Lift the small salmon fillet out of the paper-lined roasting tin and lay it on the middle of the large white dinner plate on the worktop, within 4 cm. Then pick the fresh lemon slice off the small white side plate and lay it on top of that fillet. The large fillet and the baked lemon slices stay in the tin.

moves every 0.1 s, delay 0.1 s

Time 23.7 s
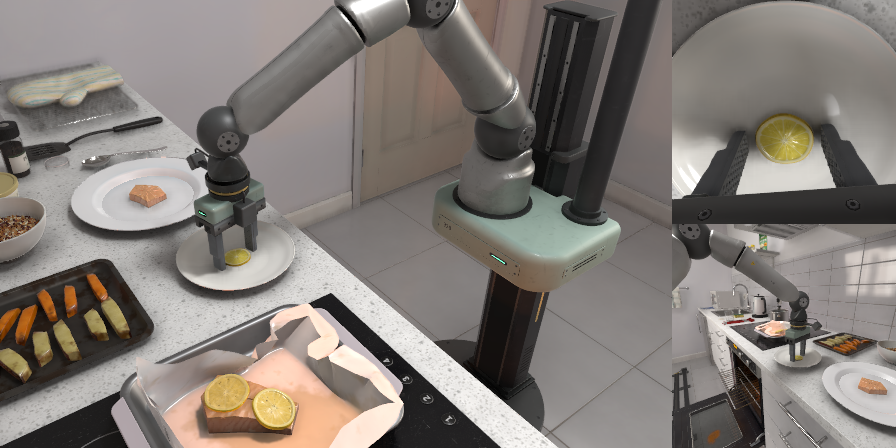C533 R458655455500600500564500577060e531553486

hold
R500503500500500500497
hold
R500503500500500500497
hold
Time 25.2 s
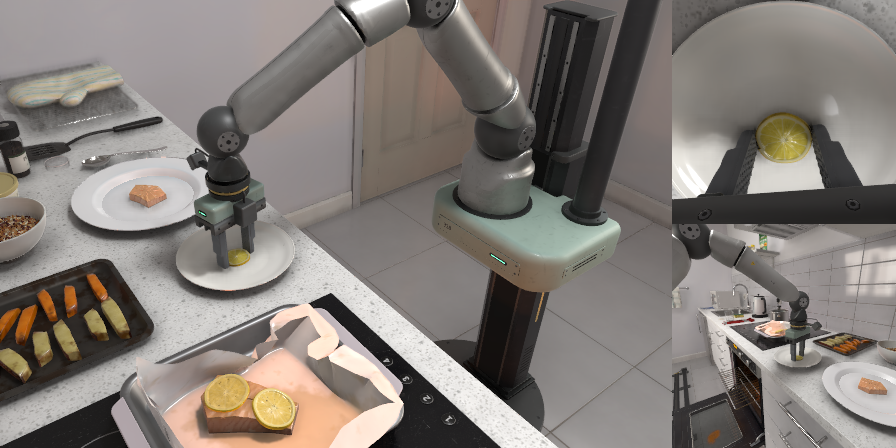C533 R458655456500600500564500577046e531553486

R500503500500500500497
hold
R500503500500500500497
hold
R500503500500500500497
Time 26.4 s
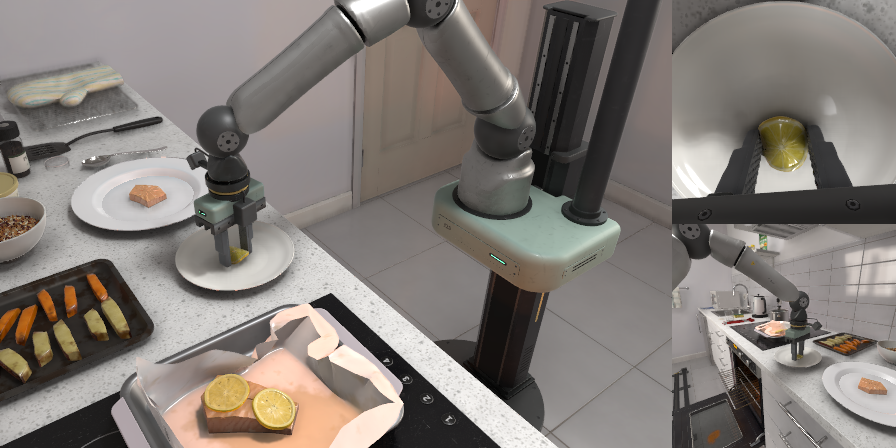C533 R458655456500600500564500577037e532553486

R498491501
hold
hold
R497497503
R493493507
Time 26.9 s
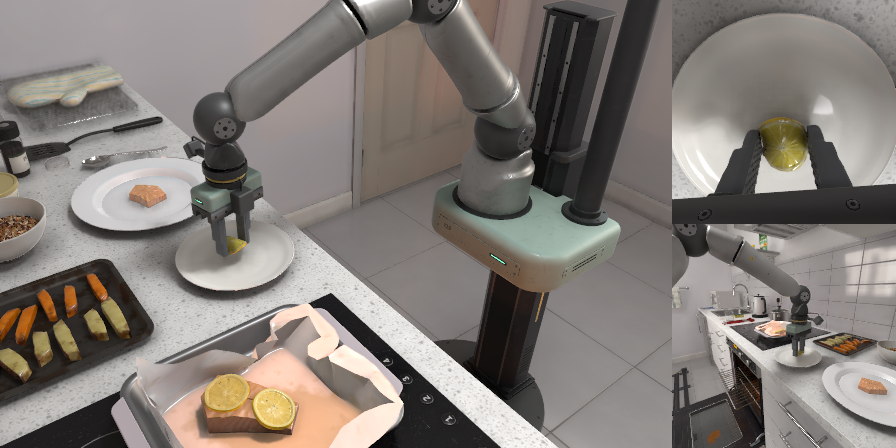C533 R457650456500600500564500577037e532552487

R486488514
R480484520
R473487527
R468492532
R464496535
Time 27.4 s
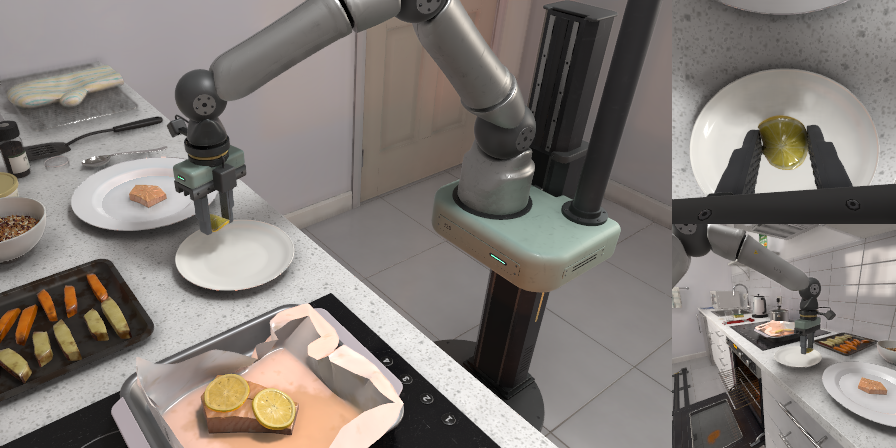C533 R448644465500600500564500577037e528553491

R463498537
R462500538
R462500537
R462500537
R463500537
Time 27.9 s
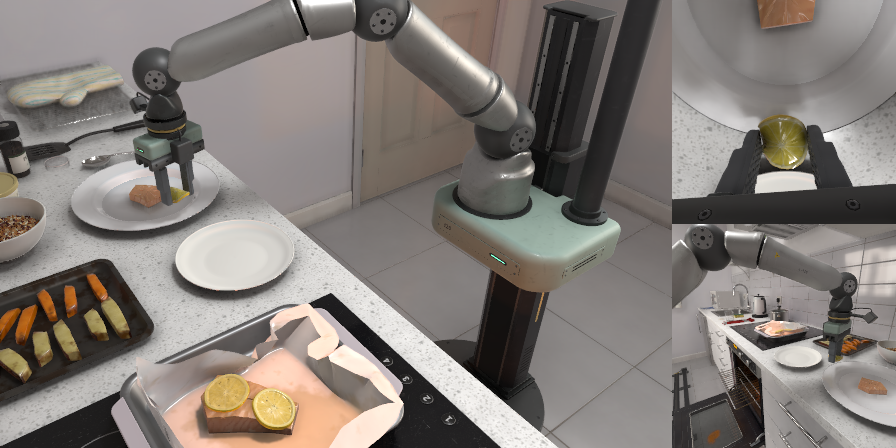C533 R427643485500600500564500577037e514563498

R464502535
R468506531
R479513521
R490518510
R497517503
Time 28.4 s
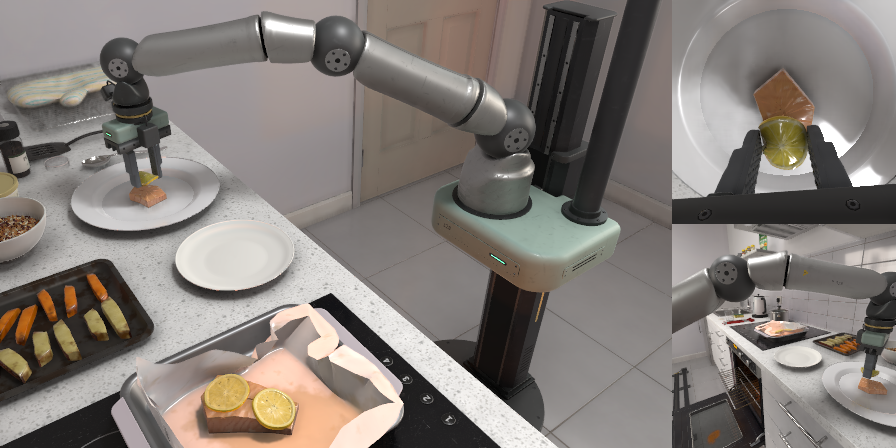C533 R409646502500600500564500577037e499581508

R499513501
hold
R500502499
hold
hold
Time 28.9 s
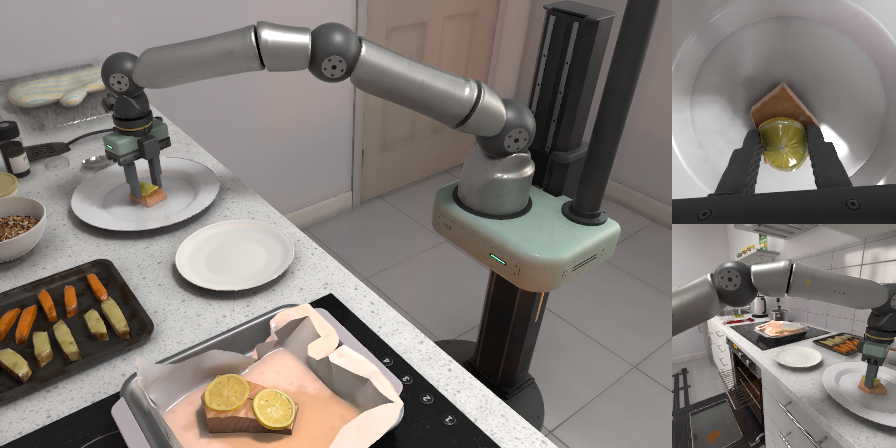C533 R408651503500600500564500577037e498583508

R500500500500500500526
hold
hold
hold
R500499500
R501495501
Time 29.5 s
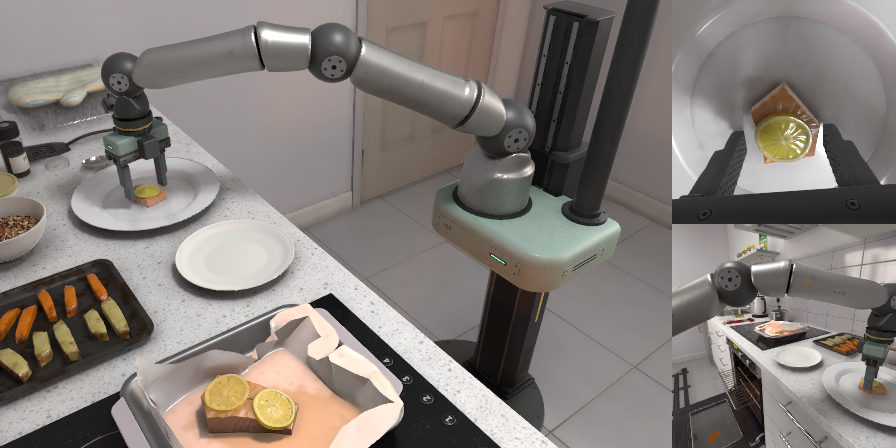C533 R408651503500600500564500577063e498583508

R502489502
R505480504
R508472505
R512464508
R516461511
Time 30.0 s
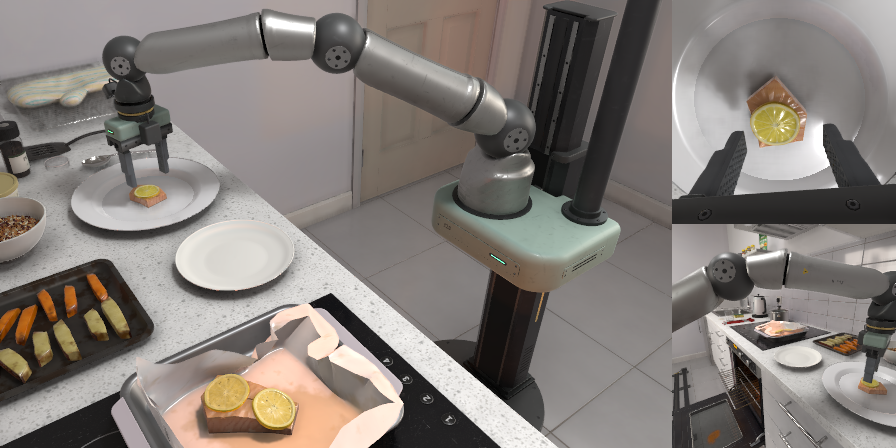C533 R410643504500600500564500577063e501578508

R516464512
R514470510
R509480506
R505487503
R502495502
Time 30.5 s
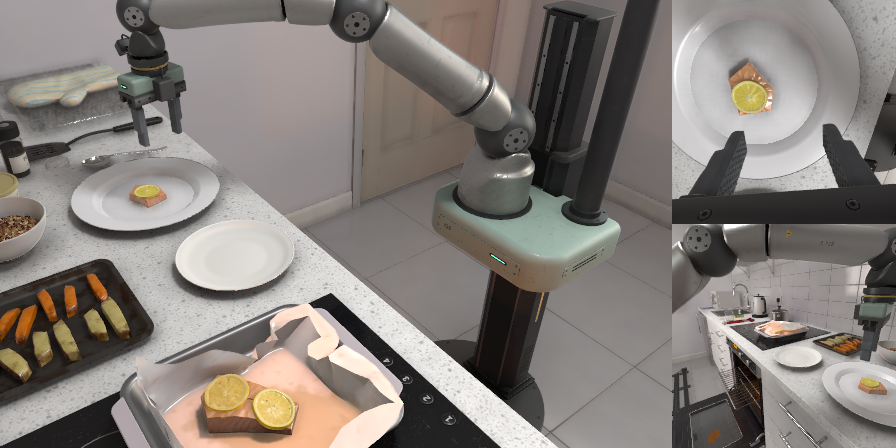C533 R418625510500600500564500577063e508566511

R501498501
hold
hold
hold
hold
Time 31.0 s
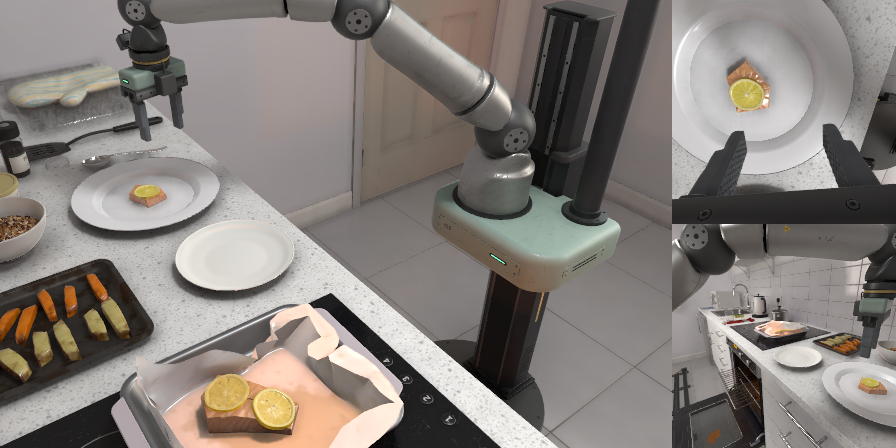C533 R418624510500600500564500577063e509566511

hold
hold
hold
hold
hold
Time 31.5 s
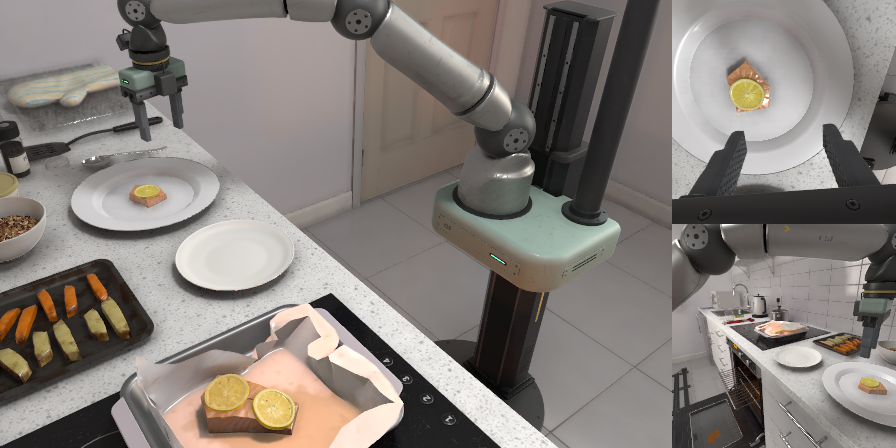C533 R418624510500600500564500577063e509566511

done
